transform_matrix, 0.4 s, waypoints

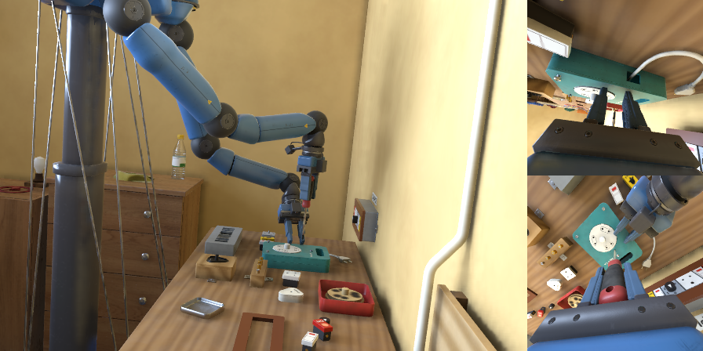R 551 132 215, -1 -1 -100, 42 91 -1, 33. L 528 177 60, 20 -68 -70, 96 28 0, 29. Base. Camera 576 -1520 489, -10 99 -14, 99 11 9
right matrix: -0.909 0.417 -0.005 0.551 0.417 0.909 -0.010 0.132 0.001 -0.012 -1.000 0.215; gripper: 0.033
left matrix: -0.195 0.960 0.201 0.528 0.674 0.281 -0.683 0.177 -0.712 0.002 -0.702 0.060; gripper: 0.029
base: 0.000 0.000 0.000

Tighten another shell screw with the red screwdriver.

right matrix: -0.898 -0.440 -0.009 0.521 -0.440 0.898 -0.009 0.144 0.013 -0.004 -1.000 0.215; gripper: 0.000
left matrix: -0.196 0.960 0.200 0.527 0.677 0.281 -0.681 0.177 -0.710 0.002 -0.705 0.058
